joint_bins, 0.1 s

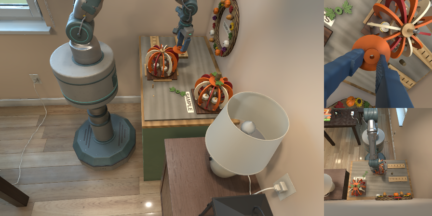R joints -2 29 104 10 50 -27, 554 52 1045, -4 13 -99, -39 91 13, 30. Torso joints 254. Base. Camera 321 -987 1755, 10 63 -77, 99 -8 6

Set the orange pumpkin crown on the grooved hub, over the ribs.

124 116 138 128 130 132 71 128 128 128 128
